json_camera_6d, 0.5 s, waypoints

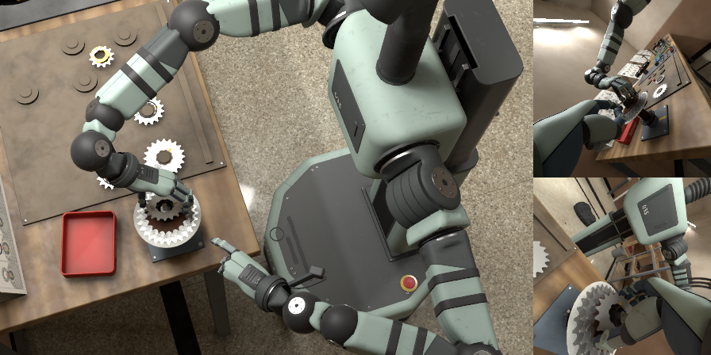R -193 46 1562, 7 61 79, 100 -7 -4, 71, tips 13 -2 105, 18 80 106, 4 82 105, -11 78 102. L -66 161 1521, -39 5 92, 69 68 25, 0, tips 27 -65 79, 24 -92 102, 4 -34 54, -8 -32 49. Base. Camera 2453, 1 -37 -93
{"right": {"position": [-0.193, 0.046, 1.562], "rotation": [-0.029, -0.787, 0.616, 0.997, -0.066, -0.037], "gripper": 0.071, "thumb": [0.013, -0.002, 0.105], "index": [0.018, 0.080, 0.106], "middle": [0.004, 0.082, 0.105], "ring": [-0.011, 0.078, 0.102]}, "left": {"position": [-0.066, 0.161, 1.521], "rotation": [0.608, -0.735, 0.302, 0.691, 0.676, 0.255], "gripper": 0.000, "thumb": [0.027, -0.065, 0.079], "index": [0.024, -0.092, 0.102], "middle": [0.004, -0.034, 0.054], "ring": [-0.008, -0.032, 0.049]}, "base": [0.000, 0.000, 0.000]}

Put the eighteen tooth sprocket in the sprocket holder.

{"right": {"position": [-0.193, 0.045, 1.557], "rotation": [-0.030, -0.807, 0.589, 0.998, -0.061, -0.032], "gripper": 0.056, "thumb": [0.013, 0.005, 0.105], "index": [0.017, 0.078, 0.106], "middle": [0.004, 0.080, 0.105], "ring": [-0.010, 0.077, 0.102]}, "left": {"position": [-0.066, 0.161, 1.521], "rotation": [0.608, -0.735, 0.302, 0.691, 0.676, 0.255], "gripper": 0.000, "thumb": [0.028, -0.066, 0.080], "index": [0.024, -0.092, 0.102], "middle": [0.004, -0.034, 0.054], "ring": [-0.008, -0.032, 0.050]}, "base": [0.000, 0.000, 0.000]}
